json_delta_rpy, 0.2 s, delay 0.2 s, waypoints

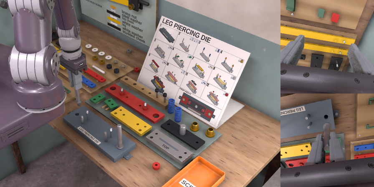R 293 -1 147, 0 0 -100, 1 100 0, 15. L 398 504 163, 0 0 -100, 0 100 0, 94. Base. Camera -303 -929 934, 56 56 -61, 71 -71 0

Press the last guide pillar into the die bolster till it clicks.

{"right": {"position": {"x": -14.0, "y": -1.7, "z": -20.3}, "rotation": {"roll": 0.2, "pitch": 0.2, "yaw": 0.5}, "grip": 0.00}, "left": {"position": {"x": 0.2, "y": 0.2, "z": 0.1}, "rotation": {"roll": 0.1, "pitch": -0.1, "yaw": 0.0}}, "base": {"forward": 0.1, "left": -0.2, "turn_left": 0.0}}
